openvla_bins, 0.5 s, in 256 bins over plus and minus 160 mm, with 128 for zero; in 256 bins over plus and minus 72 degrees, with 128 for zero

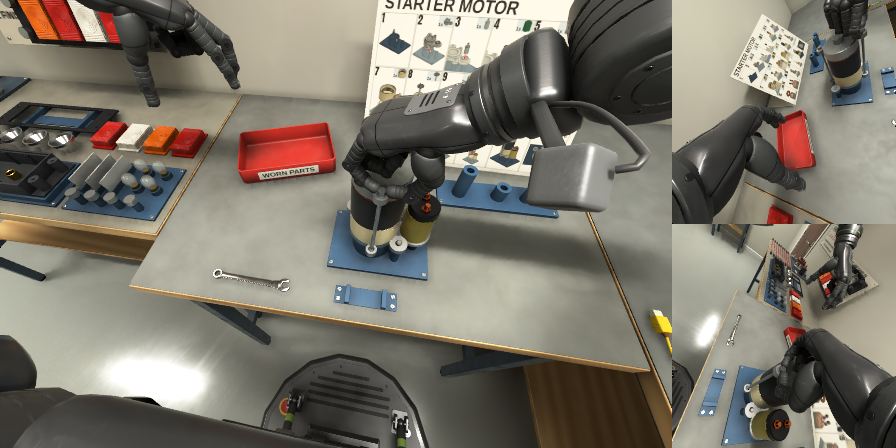R 52 -37 316, -8 49 87, -89 -43 17, 0, tips 16 34 106, 19 55 108, 6 43 71, -9 41 63, -21 40 56. L -198 -190 367, 3 54 84, -91 37 -20, 94, tips 15 8 124, 24 -101 125, 6 -102 125, -10 -41 66, -21 -39 59. Base. Camera 1265, -3 -54 -84

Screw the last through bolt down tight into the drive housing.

130 128 128 130 164 184 0 128 125 130 127 131 130 128 128 126 127 128 126 128 128 126 128 128 128 128 128 128 251 128 128 128 128 128 128 128 128 128 128 128 128 128 128 128 128 128 128
